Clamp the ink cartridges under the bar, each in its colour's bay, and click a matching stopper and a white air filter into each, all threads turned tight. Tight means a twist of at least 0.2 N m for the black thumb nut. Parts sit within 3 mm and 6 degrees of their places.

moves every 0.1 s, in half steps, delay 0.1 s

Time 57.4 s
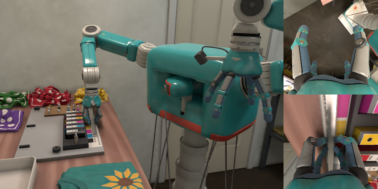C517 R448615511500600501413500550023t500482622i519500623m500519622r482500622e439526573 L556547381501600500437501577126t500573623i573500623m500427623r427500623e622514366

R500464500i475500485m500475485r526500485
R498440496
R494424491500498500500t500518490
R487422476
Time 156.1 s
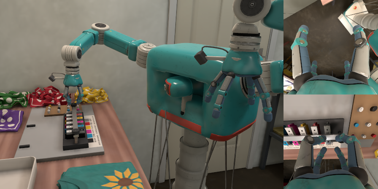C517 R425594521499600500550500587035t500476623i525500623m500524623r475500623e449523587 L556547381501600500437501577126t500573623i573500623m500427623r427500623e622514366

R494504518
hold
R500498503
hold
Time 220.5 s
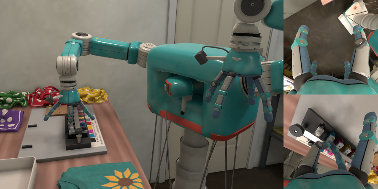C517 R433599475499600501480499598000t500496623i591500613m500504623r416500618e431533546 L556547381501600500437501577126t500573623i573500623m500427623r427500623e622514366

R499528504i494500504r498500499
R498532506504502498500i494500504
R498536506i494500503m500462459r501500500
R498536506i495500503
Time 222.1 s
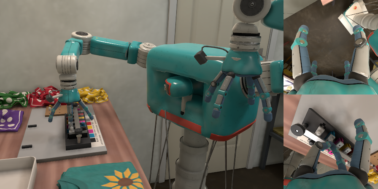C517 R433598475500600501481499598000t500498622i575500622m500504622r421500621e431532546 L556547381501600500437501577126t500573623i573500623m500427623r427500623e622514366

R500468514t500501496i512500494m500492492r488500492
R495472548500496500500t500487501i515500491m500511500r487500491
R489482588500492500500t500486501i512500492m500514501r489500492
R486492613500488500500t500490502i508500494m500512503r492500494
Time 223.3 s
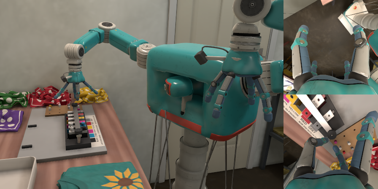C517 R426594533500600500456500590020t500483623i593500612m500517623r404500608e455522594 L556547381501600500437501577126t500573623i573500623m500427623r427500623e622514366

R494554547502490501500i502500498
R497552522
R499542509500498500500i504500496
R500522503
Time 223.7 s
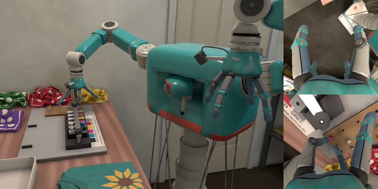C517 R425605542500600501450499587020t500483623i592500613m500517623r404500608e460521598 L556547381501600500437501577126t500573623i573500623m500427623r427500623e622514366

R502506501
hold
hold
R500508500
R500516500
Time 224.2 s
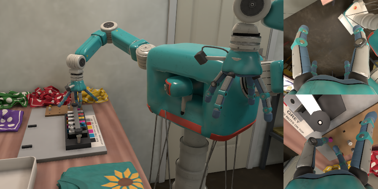C517 R425607542500600501450499587020t500483623i592500612m500517623r404500608e459522597 L556547381501600500437501577126t500573623i573500623m500427623r427500623e622514366

R502520501
R502518501
R500510500
R500502500
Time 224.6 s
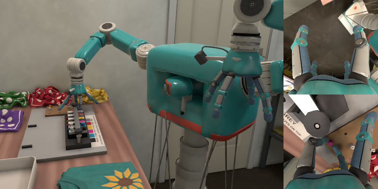C517 R425612542500600501450499587020t500483623i592500612m500517623r404500608e457523596 L556547381501600500437501577126t500573623i573500623m500427623r427500623e622514366

hold
hold
R502498501500496500500t500505500m500495500
R502498501500494500500
Rt500505500m500494500
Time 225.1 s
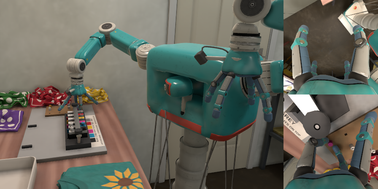C517 R425612542500600501448499586016t500486623i592500612m500515624r404500608e457524596 L556547381501600500437501577126t500573623i573500623m500427623r427500623e622514366

Rt500505500m500494500
Rt500505500m500494500
Rt500508496i503500497m500488493r501500501
Rt500515489i501500499m500477483r503500503
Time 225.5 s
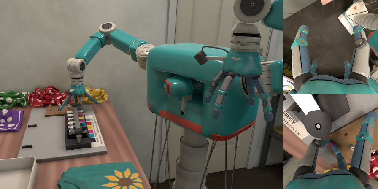C517 R425612542500600501448499585009t500489624i592500612m500512625r404500608e457523596 L556547381501600500437501577126t500573623i573500623m500427623r427500623e622514366

Rt500521484i498500502m500469474r506500505
Ri496500503m500471477r506500505
Ri496500503m500471478r506500504
R500488500i496500503r505500504
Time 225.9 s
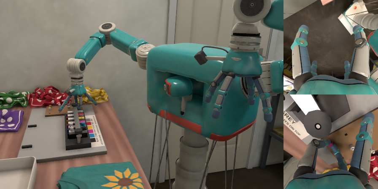C517 R425612542500600501448499585006t500490622i589500615m500510623r409500613e457523596 L556547381501600500437501577126t500573623i573500623m500427623r427500623e622514366

R500474500i496500502r506500504
R501452498
R503430495
R507422480i495500503r504500502
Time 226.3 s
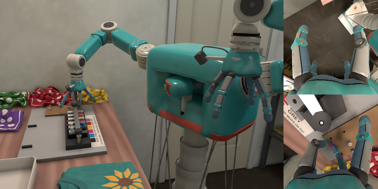C517 R425605542500600501448499585006t500490622i584500618m500510623r416500618e459522597 L556547381501600500437501577126t500573623i573500623m500427623r427500623e622514366

R515430454
R525452427i494500503r504500502
R530478406i497500501r504500502
R532494395e433518433
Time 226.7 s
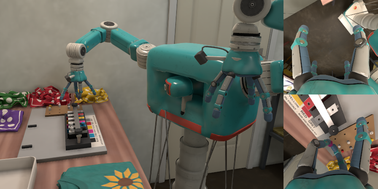C517 R429592530500600501448499585006t500490622i578500621m500510623r420500620e457521596 L556547381501600500437501577126t500573623i573500623m500427623r427500623e622514366

R535498392i497500501r504500502e433510421
R535496392e436514413
R535498392e441518404
R532504400
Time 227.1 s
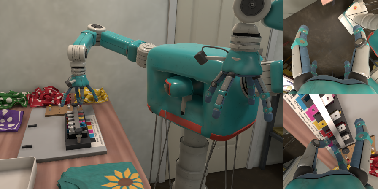C517 R436592506500600501448499585006t500490622i576500622m500510623r423500622e443525579 L556547381501600500437501577126t500573623i573500623m500427623r427500623e622514366

R530512406
R523520430
R512528466
R506526492
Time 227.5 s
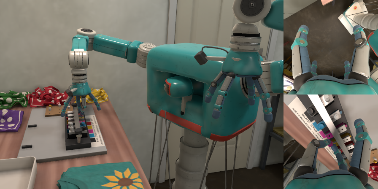C517 R441596489500600501448499585006t500490622i575500622m500510623r424500622e434529560 L556547381501600500437501577126t500573623i573500623m500427623r427500623e622514366

hold
hold
hold
R500504500
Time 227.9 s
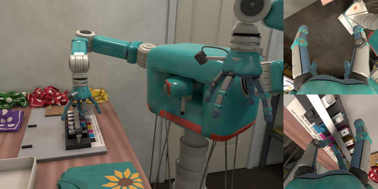C517 R441599488500600501448499585006t500490622i575500622m500510623r424500622e433531558 L556547381501600500437501577126t500573623i573500623m500427623r427500623e622514366

R500510500
R500512500
R500510500
R502506501
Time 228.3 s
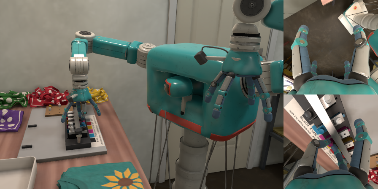C517 R441601488499600501448499585006t500490622i575500622m500510623r424500622e433532558 L556547381501600500437501577126t500573623i573500623m500427623r427500623e622514366

hold
hold
hold
Rt500511494m500484491
R500498500t500501500m500499500
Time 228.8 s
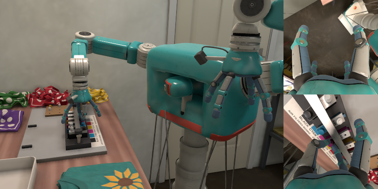C517 R441602488500600501448499585006t500490622i575500622m500510623r424500622e433532557 L556547381501600500437501577126t500573623i573500623m500427623r427500623e622514366

Rt500498500m500501500
Rt500497499m500502499
Rt500497499m500503499
Rt500495500i506500497m500505500r494500497
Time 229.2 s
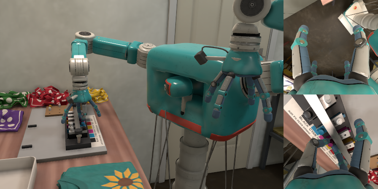C517 R441602488499600501448499585012t500487622i575500622m500513623r424500622e433532557 L556547381501600500437501577126t500573623i573500623m500427623r427500623e622514366

Ri511500494r488500493
Ri512500494r485500490
Ri514500491
Ri511500492r491500493
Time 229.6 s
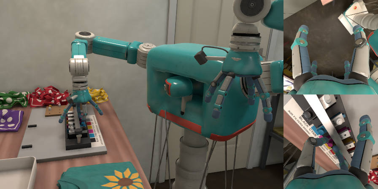C517 R441602488500600501448499585021t500483623i587500616m500517623r412500615e433532557 L556547381501600500437501577126t500573623i573500623m500427623r427500623e622514366

R502492501
R502480501498500499500
R500476503i502500498r497500498
hold
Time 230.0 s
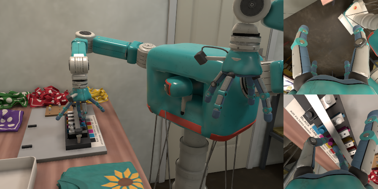C517 R441600488500600500448500585021t500483623i595500610m500517623r405500610e433532558 L556547381501600500437501577126t500573623i573500623m500427623r427500623e622514366

R502494501i501500499
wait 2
Rt500504501m500495500
R503498500
Rt500505500m500494500
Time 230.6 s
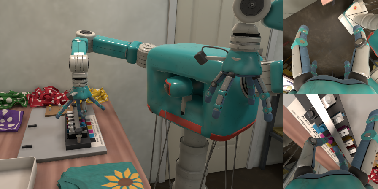C517 R441599488500600500448500585020t500483623i596500609m500516623r403500608e433531558 L556547381501600500437501577126t500573623i573500623m500427623r427500623e622514366

R500498500502500501500t500506500m500494500
Rt500506500m500494500
Rt500506500m500494500
R502498501t500506499m500493499
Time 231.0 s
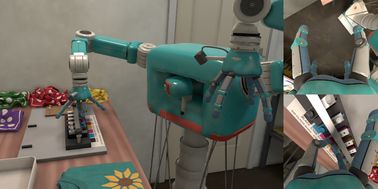C517 R441599488500600501448499585006t500490624i596500609m500510624r403500608e433531558 L556547381501600500437501577126t500573623i573500623m500427623r427500623e622514366

R502500501t500504498m500494497
Rt500514491i497500503m500480486r502500502
R502502501t500517488i495500504m500475481r506500505
R502504501t500510494i495500504m500485491r507500505
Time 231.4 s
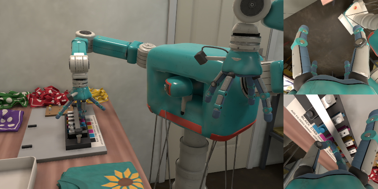C517 R441599488500600501448499585000t500495622i596500609m500504623r404500609e433531558 L556547381501600500437501577126t500573623i573500623m500427623r427500623e622514366

R502506501t500502499i495500504m500496498r506500505
R500508503t500501499i495500504m500497498r505500504
R500514503501500498500t500513491i494500504m500481486r505500504
R499520504t500518488i496500503m500477482r501500501
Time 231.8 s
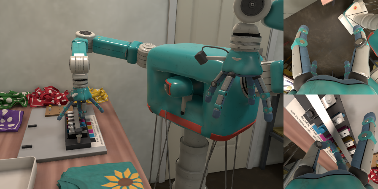C517 R441600488499600501448499585000t500494623i590500614m500504622r411500614e433532558 L556547381501600500437501577126t500573623i573500623m500427623r427500623e622514366

R499524504502500497500t500518487m500476482r499500499
R499528509t500519487i498500501m500476482
R499530509t500520487i499500500m500475481
R499530509t500520486i499500500m500474480
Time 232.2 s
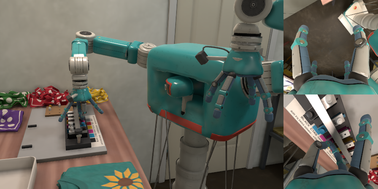C517 R441601488500600500448500585000t500495622i585500617m500502620r413500616e433532558 L556547381501600500437500577126t500573623i573500623m500427623r427500623e622514366

Rt500521486i498500501m500473479
Rt500521485i497500502m500472478r498500498
Rt500522484m500471476
R500526507t500523483i498500501m500471475
R499508504t500524482i498500501m500470473r497500498
R500488503502500501500t500524481i498500501m500469472r497500498
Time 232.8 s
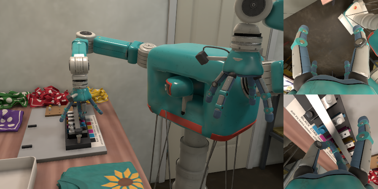C517 R441601488500600500448500585000t500495622i582500619m500502621r416500618e433532558 L556547381501600500437500577126t500573623i573500623m500427623r427500623e622514366

R502484501t500525480m500468470e502488501
Rt500526479i498500501m500468469r499500499e501490498
Rt500527478i498500501m500467467
Rt500527477i498500501m500467466
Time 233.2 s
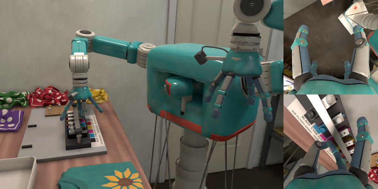C517 R441599488500600500448499585000t500495622i580500620m500502621r415500617e433531558 L556547381501600500437501577126t500573623i573500623m500427623r427500623e622514366

Rt500528477i498500501m500466465
Rt500528476i498500501m500466464
R500490503t500525479i501500500m500469469r498500498
R499474504t500511490i508500495m500485486r495500496
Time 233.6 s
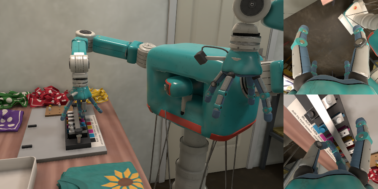C517 R441599488500600501448499585000t500495622i578500621m500502621r418500619e433531558 L556547381501600500437501577126t500573623i573500623m500427623r427500623e622514366

R493468527500502500500t500493499i516500490m500508500r490500493
R482476563500504500500t500486501i515500489m500517503r489500492
R472488595500508500500i511500492
R467494609500512500500r496500497
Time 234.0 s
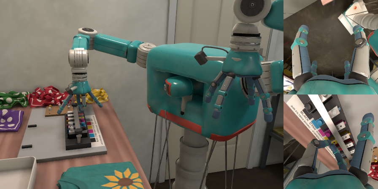C517 R439594494500600501449499586005t500489622i592500612m500507620r412500615e436528565 L556547381501600500437501577126t500573623i573500623m500427623r427500623e622514366

R467496612500512500500t500498500i503500497r497500497
R467498612500512500500m500501500r497500497
R466500613500514500500t500501500r497500497
R467500612500514500500i503500497
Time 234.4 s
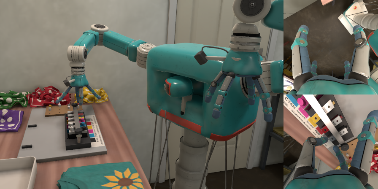C517 R432594518500600500457500590023t500482623i594500610m500518623r410500614e448524587 L556547381501600500437501577126t500573623i573500623m500427623r427500623e622514366

R466502611502514501500i503500497
R467510609502514501500t500501500m500499500
R472526591500512500500
R480544567500508500500
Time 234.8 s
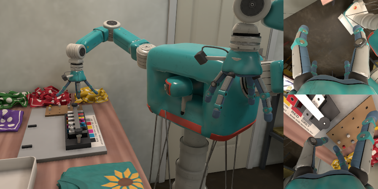C517 R425595542500600501466499594022t500482623i594500611m500518623r410500614e463519599 L556547381501600500437501577126t500573623i573500623m500427623r427500623e622514366

R488550538500506500500
R494546515
R499530504
R502512501
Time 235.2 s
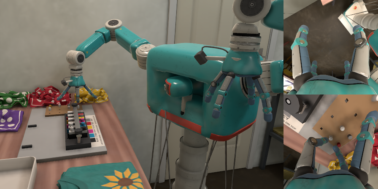C517 R422605552500600500471500596021t500483623i594500611m500517623r410500614e464519601 L556547381501600500437501577126t500573623i573500623m500427623r427500623e622514366

hold
hold
hold
R500506500
R500516500
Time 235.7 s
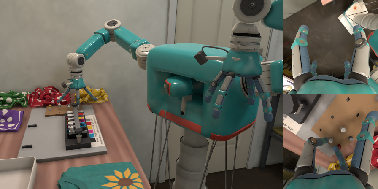C517 R422607552500600501471500596021t500483623i593500611m500517623r410500614e464520600 L556547381501600500437501577126t500573623i573500623m500427623r427500623e622514366

R502520501
R502518501
R502512501
hold
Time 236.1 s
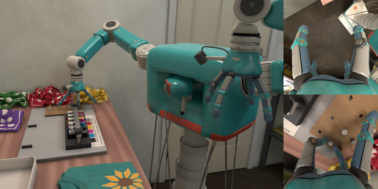C517 R422611552500600501471500596021t500483623i593500611m500517623r410500614e462521600 L556547381501600500437501577126t500573623i573500623m500427623r427500623e622514366

R500498500
hold
Rt500504500m500496500r494500495
R500496500500496500500t500505500m500495500
R500496500500494500500t500505500m500495500
